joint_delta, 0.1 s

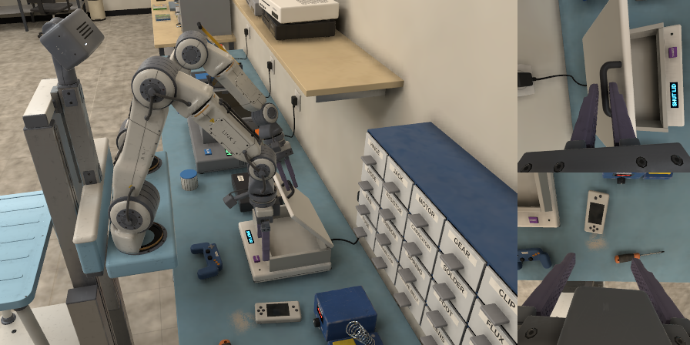R joints 12 11 129 0 40 -8, 584 -252 304, 0 0 -100, -7 -100 0, 80. L joints -7 30 113 46 25 54, 743 52 266, 27 -34 -90, -96 0 -29, 14. Torso joints 931. Camera 396 -1164 1104, 17 83 -53, 98 -21 -2

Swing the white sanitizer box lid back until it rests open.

R478609505500385537500 L506515418489500502499
